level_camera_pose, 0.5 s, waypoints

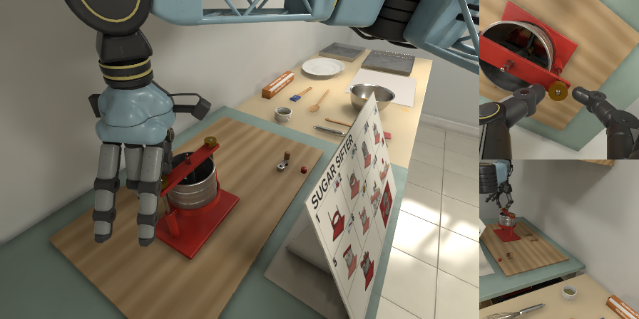R -143 300 308, -1 100 0, -8 0 -100, 36, tips 0 -31 176, 30 125 157, 0 29 178, -30 124 157. Camera 510, 1 64 77, 100 -1 0
R464575327499600500492500400036t500500500i500500500m500500500r500500500

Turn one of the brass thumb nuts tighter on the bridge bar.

R465575327499600500491500400024t500507500i500500501m500493500
